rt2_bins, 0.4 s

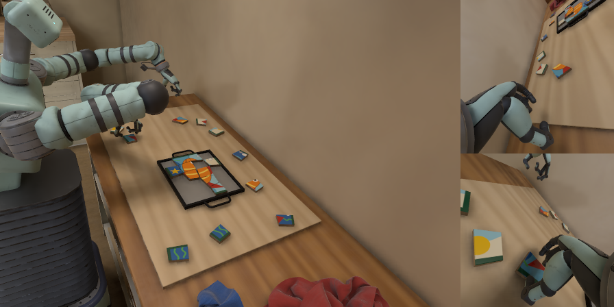R 406 26 29, 0 0 -100, 100 4 0, 29, tips 13 11 91, 13 68 92, 5 36 62. L 653 238 76, -1 -1 -100, -62 78 0, 27, tips 13 -12 91, 13 -66 92, 6 -37 62. Base. Camera 193 -1001 627, 46 70 -54, 86 -49 10

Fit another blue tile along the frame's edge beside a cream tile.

0 128 125 121 128 128 128 166 128 130 128 129 126 128 128 128 128 128 128 128 128 128 128 170 128 128 128 128 128 128 128 128 128 128 128 128
